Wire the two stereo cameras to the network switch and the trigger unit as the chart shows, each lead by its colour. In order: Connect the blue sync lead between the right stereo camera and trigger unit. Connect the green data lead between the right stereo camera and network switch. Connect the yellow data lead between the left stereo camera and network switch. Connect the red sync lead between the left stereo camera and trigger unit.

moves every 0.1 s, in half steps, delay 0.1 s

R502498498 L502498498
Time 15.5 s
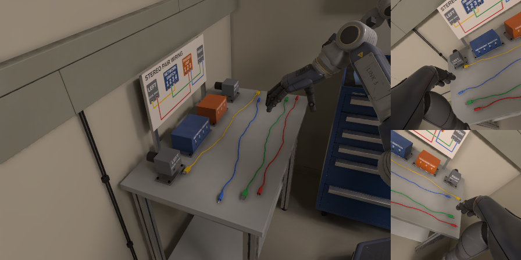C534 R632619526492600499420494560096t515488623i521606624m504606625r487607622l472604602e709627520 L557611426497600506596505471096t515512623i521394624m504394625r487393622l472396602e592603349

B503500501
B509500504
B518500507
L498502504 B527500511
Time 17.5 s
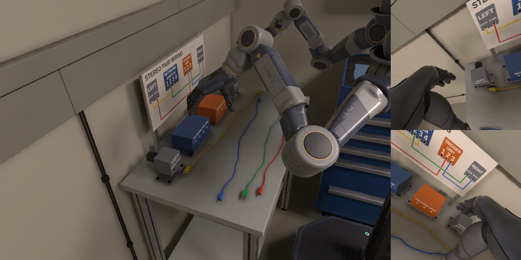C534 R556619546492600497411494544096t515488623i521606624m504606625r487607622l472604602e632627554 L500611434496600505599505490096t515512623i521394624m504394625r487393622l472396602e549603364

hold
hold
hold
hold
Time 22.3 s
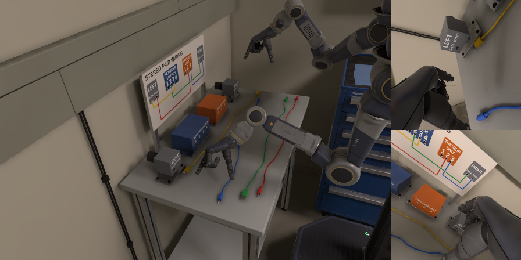C534 R556619546492600497411494544072t515488623i516605624m506544575r490540566l479539560e632627554 L499673423480578440596505474072t515512623i515394624m506456574r490460566l479461560e599659410

L517514465468506501500e529504493
L512508475476504500500e519502494
L507504485486504501500e510502497
L505502492494502499500
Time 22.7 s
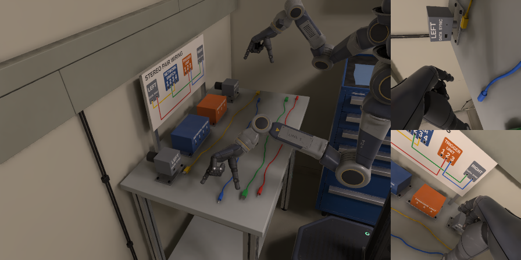C534 R556619546492600497411494544072t515488623i516605624m506544575r490540566l479539560e632627554 L502674417476565428595500469072t515512623i515394624m506456574r490460566l479461560e604660408

L502500496498500500500
hold
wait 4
L504498498
hold
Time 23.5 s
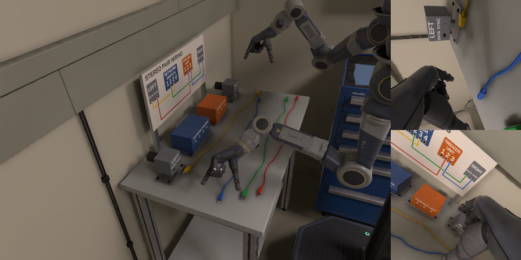C534 R556619546492600497411494544072t515488623i516605624m506544575r490540566l479539560e632627554 L502674416477564427595500469072t515512623i515394624m506456574r490460566l479461560e604660408

hold
hold
R500498500
R494498503502500504500
R483500508503502508500e492516483
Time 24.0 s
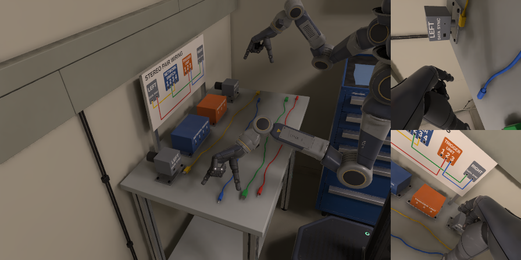C534 R555619547491600498411493544072t515488623i516605624m506544575r490540566l479539560e632628554 L502674416477564427595500469072t515512623i515394624m506456574r490460566l479461560e604660408

R472504515505504511500e483528468
R464510521507506513500e480536458
R461520530509508513500e483542448
R466532539513510511500e486548438
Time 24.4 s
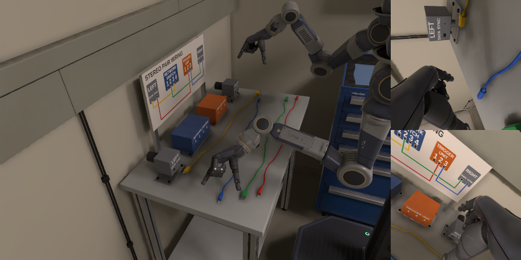C534 R547621552483598503414483548072t515488623i515606624m506544575r490540566l479539560e628635545 L502674416477564427595500469072t515512623i515394624m506456574r490460566l479461560e604660408

R473548548520514506500e490552431
R483568551524514498500e497552423
R497586552529512491500e506552418
R513600549534512481500e516548417
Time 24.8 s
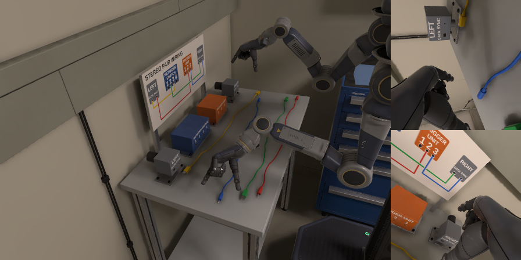C534 R543636564485597521418476552072t515488623i515606624m506544575r490540566l479539560e627646528 L502674416477564427595500469072t515512623i515394624m506456574r490460566l479461560e604660408

R530608545539508471500e524544420
R543608538541504466500e531538427
R553602531540500462500e536532435
R558590526538496459500e537524443
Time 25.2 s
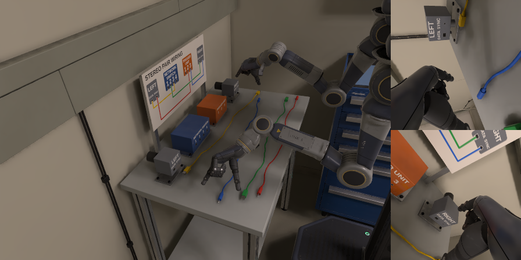C534 R552659574509587548414482549072t515488623i515606624m506544575r490540566l479539560e634655512 L502674416477564427595500469072t515512623i515394624m506456574r490460566l479461560e604660408

R554578519536492459500e537518453
R549562513530490463500e533514465
R539544508523492472500e528510475
R528530505516494479500e520506484
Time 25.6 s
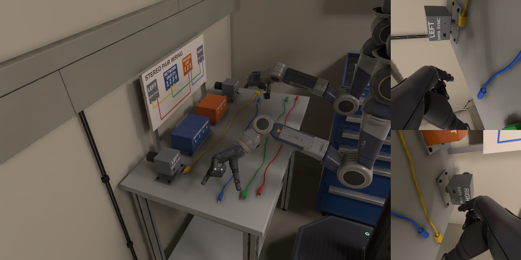C534 R563673579527569567409497540072t515488623i515606624m506544575r490540566l479539560e642658504 L502674416477564427595500469072t515512623i515394624m506456574r490460566l479461560e604660408

R516514503509496489500e509502493
R508504501
hold
R502498500500500500500
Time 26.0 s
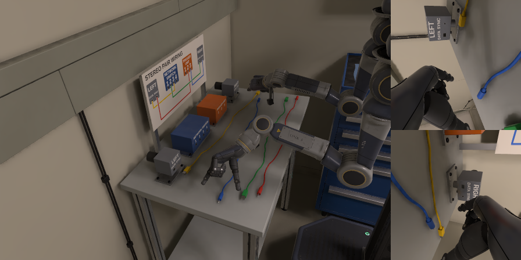C534 R566675579529564571408500539072t515488623i515606624m506544575r490540566l479539560e643659503 L502674416477564427595500469072t515512623i515394624m506456574r490460566l479461560e604660408

hold
R500500498t500505501i500496501 L502500498t500495501i500504501
R502506498t500512501i500489501 L502506498t500488501i500511501
R502510500t500512501i500489501 L500510496500502500500t500488501i500511501
R502512500t500511499i500486495 L500512496t500489499i500514495
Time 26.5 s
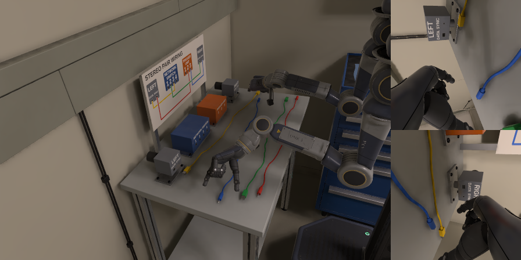C534 R565676579529564571408500539056t515498624i516595625m506544575r490540566l479539560e643659503 L502676416476564427595500469056t515502624i516405625m506456574r490460566l479461560e605660408

R502512500500498500500t500510493i500487488 L502514498500502500500t500490493i500513488
R502512500t500513485i500486483 L502512498t500487485i500514483
R502512500t501511484i501490487 L502512498500502500500t501489484i501510487
R502512500t501510489i501490494 L500512498t501489489i501510494
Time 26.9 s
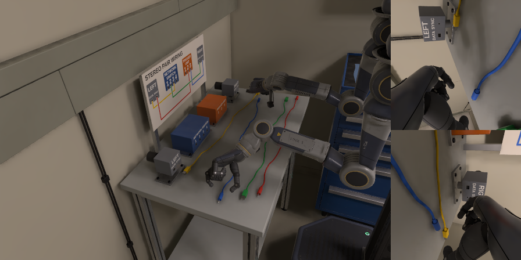C534 R565679579529564571407500538032t516514611i516577609m506544575r490540566l479539560e644659502 L502679416475564427595500467032t516486611i516423609m506456574r490460566l479461560e606660407

R502512500500498500500t501512495i501490499 L500512498500502500500t501488495i501510499
R502512500i501495500 L502512498i501505500
R502512500t500503499i500496500 L502514498500502500500t500497499i500504500
R502512500 L502514498
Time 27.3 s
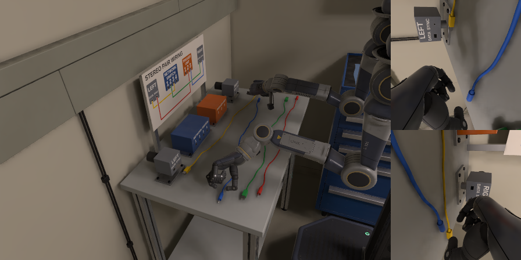C534 R565682580528564571407500537017t517524607i517569608m506544575r490540566l479539560e645659502 L502682415474564428594499466017t517475607i517431608m506456574r490460566l479461560e607660407

R502516500500498500500t500499500 L502514496502502502500t500501500
R502520500t500503500 L502518498t500498500
R504522498t500499500i500499500 L502524498500502500500t500500499i500502499
R502526498t501502499i501496499m500500498r500501499l500500499 L502528498t500496499i501505498m500500498r500499498l500500498
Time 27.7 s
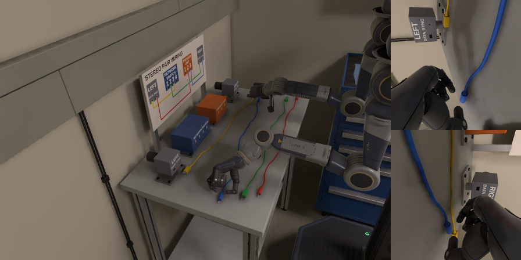C534 R566686580528564571407500536016t517525606i517568608m506543575r490540566l479539560e646659502 L502687415473564428594500465016t517475606i517433608m506456574r490460566l479461560e608660406

R500526500t500501500i500499500m500500499r500501500 L502526498t500499500i500501500m500501500r500499500l501500500
R500516500t500503499i500498499r500500499 L502514500t501496499i501503499m500500498r500500499l500500499
Rt500501501i499502501m500500501r500500501 Lt500500501i499497501m500500501r500500501l500500501
Ri500503501 L502502500t501500501
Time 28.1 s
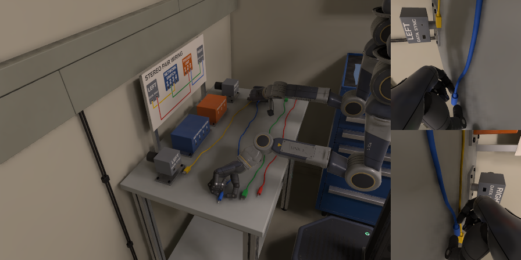C534 R565690580528564571407500536013t517526606i517566607m506543574r490540566l479539559e646659502 L502690415473564428594500465011t517472605i518435607m506457573r490460565l479461559e609660405

Rl500500501 L500502500i499496501r500500501
Rt501504500i500496501 Lt501496501i500503501
R502502500t501505500
R502500500500500498500
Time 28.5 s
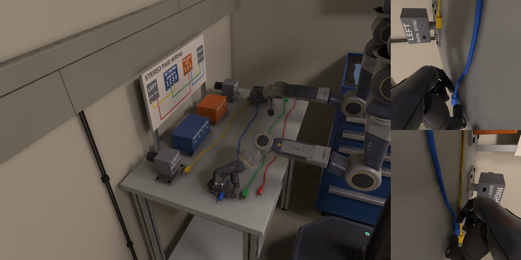C534 R565689580527564571407500536010t517529606i517565608m506543574r490540567l478539560e646659502 L502690415473564429594500465010t516470606i517435608m506457574r490460566l478461559e609660405

Ri501494500 L502502498t501497500i501505500
Rt500502500 Li501505500
Ri501494499 Li501505500
Rt500502500i501494499 Lt501498500i501505500
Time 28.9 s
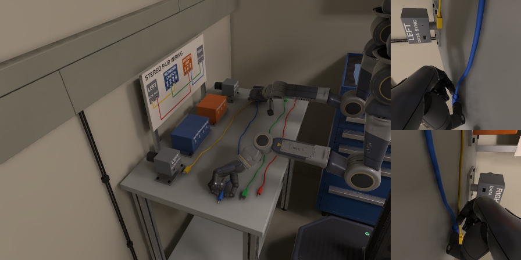C534 R565689580528564572407500536004t517533606i518560608m506543574r490540567l478539560e646659502 L502690415473564429594501465005t517467606i518439608m506457574r490460566l478461559e609660405

Rt500503500i501494499 Lt500498500i500505500
Rt500502500i500499500 Lt500497500i500505500
Rt501502499i501496498m500500499r500500499l501500499 Lt500501499i500501499
R504500498t501506497i501492496m500500497r500500497l501500497 L504498496t501497498i501504498m500500499r500500499l501500499
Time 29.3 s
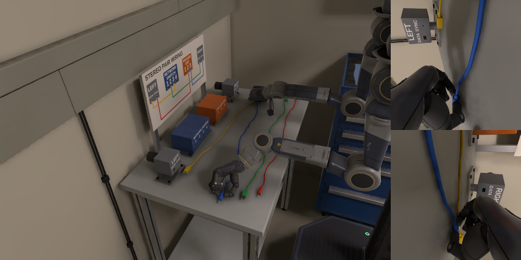C534 R565689580528564572407500536002t517534607i518559608m506543574r490540567l478539560e646659502 L502689415473564429594501465002t517466607i518441608m506457574r490460566l478461559e609660405

R504490498t501509495i502489494 L504476496t501494496i501507495m500500497r500500497l501500497
R504476498500498500500m500500497r500500497l501500497 L503452506500506500500t501493497i501507496
R500456502500492500500t501507497i502493496m500500497r500500497l501500498 L512446541500528504500t501497498i501504498m500500497r500500497
R498448504500484500500t500504498i501495497m500500497r500500497l501500498 L523454572497550508500t500498499i500503499m500500497r500500497l500500498
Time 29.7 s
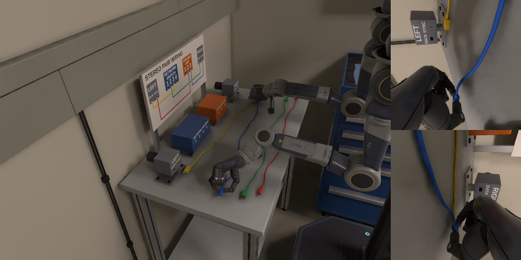C534 R565683580525564573405501532001t518534606i519557608m506543569r490540562l479540556e646659502 L503681422461564433587502451002t518466606i518442608m506457570r490460563l479461556e610660404

R495456506500472500500m500500497r500500497l500500498 L528466589497564510500m500500497l500500498
R491468507498460500500m500500497r500500497l500500498 L529478595499568510500t500497499i501504498m500500497r500500497l501499498
R489474509498456500500m500500497l500500498 L529484599499570510500t500496498i501505497m500500497r500500497l501499498
R489478511500454500500t500506497i501494497m500500497r500501497l500501498 L527486599499570510500t500495497i501506496m500500497l500499498
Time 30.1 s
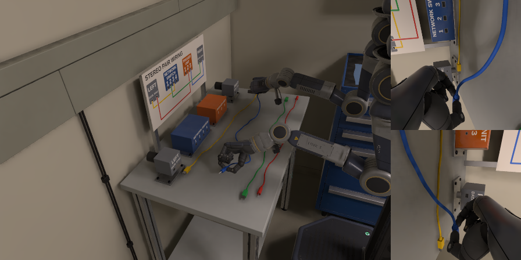C534 R562676582506565576400501507002t518534606i518557608m506543566r490540559l479540554e648659502 L508676441432559457556505418001t518466606i518442608m506456567r490460560l479460554e619659398

R489482511500456500500t501507497i502493496l500501498 L525486597499568510500t500494497i501507496m500500497r500499497l500500498
R489482511498456500500t501508496i502491495m500501498 L523486597499566510500t501493496i502508495l500499498
R489482511498456500500t501509496r500501499l500501499 L524486605499562508500m500499498
R489480513500454500500i501490494 L525486617500558504500t501491496i502510495r499499499l500499499
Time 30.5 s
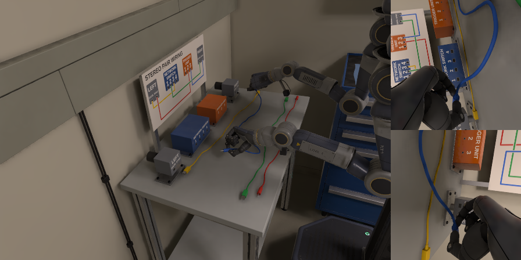C534 R559673584481565573404501473002t518534606i519557608m506544564r490541557l478541552e647659506 L512673465416553495510506401001t518466606i519442608m506456564r491459557l479459552e618660398

R487482513498452500500m500501499r500501499l500501499 L525488623498552502500m500499499
R487482513498454500500t501510495r499501499 L524492625496544498500
R487484513498454500500 L524494627497534494500r500498499
R485486513498452500500 L526496627497524494500
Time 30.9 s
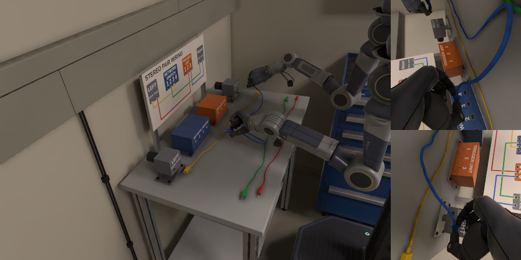C534 R555669587457566561419501441002t518534606i518557608m506545563r490542556l478542551e641656517 L517671494419555522476504403002t518466606i519442608m506455563r490458556l478458551e606660408

R483490514500454500500 L526496627495520491500
R482494516500456500500 L526496625495518491500
R485496515498458500500t501508496i502491496r500501499 L525496623495516491500
R487496513498464500500t501509495i502491495 L523498619495516491500e456464584
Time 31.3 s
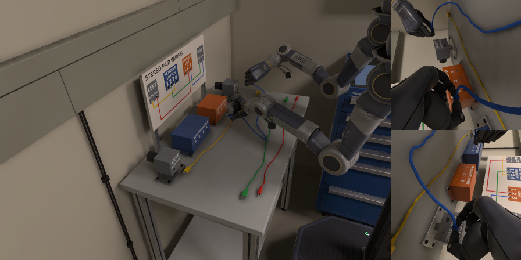C534 R550668590438566542444501417002t518534606i518557608m506545563r490542556l478542551e635648531 L523671523426560530463501407002t518466606i519442608m506455563r490457556l478458551e594655424

R491498509500474500500t500506497i501493496 L518496608495514491500
R494498503500484500500t500504498i501495497 L515496598497512494500
R498496500500492500500i501495497 L511496575499510494500
R500496498m500500501r500500501l500500501 L507498553498508496500
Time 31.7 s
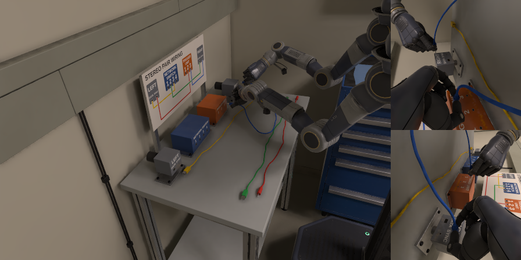C534 R548668592433566533456500410002t518534606i519557608m506545563r490543556l478542551e632643537 L527671546433565534455500411002t518466606i519442608m506455563r490457556l478458551e586646440

L504498526500504498500
R500498496500500500500
Lt500492497i501508496
L500498496t501495498i501505497
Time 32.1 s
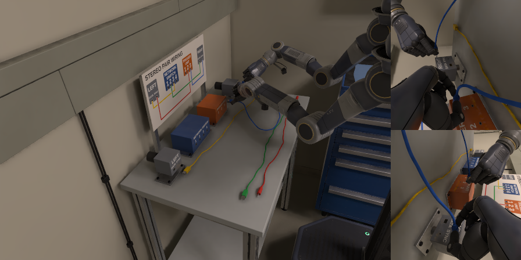C534 R548668592433567533457500410002t518534606i519557608m506545563r490543557l478542551e632643538 L527671550434566535453500412002t517466606i518442608m506455563r490457556l478458551e585644443

L500498498t501496498
hold
Lr500500501
R502496496
hold
